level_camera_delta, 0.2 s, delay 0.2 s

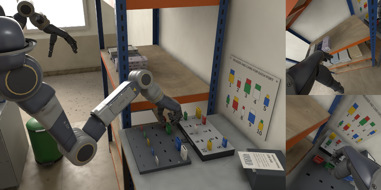R 94 532 828, 1 100 1, 97 -1 26, 22, tips 14 28 124, 23 65 125, 6 65 125, -10 41 66, -21 39 59. L -377 324 1111, 0 100 0, -85 0 -52, 96, tips 15 12 123, 21 -106 124, 4 -106 125, -13 -107 122, -28 -104 102. Base. Camera 583, -1 44 90, 100 2 0

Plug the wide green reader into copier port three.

R499509500499500501499t500500500i500500500r500500500l500500500 L500500500 B500500500
